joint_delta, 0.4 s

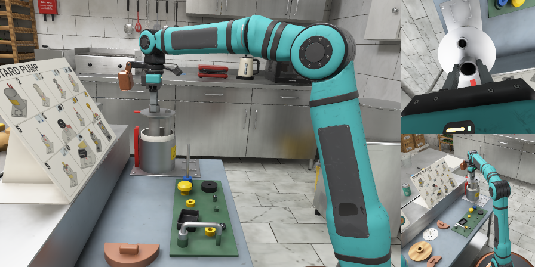R joints 60 14 80 0 85 -41, 430 -646 239, 0 0 -100, 33 94 0, 40. Camera 666 336 469, -38 -87 -31, -92 38 5

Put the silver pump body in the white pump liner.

R500503560499438500490
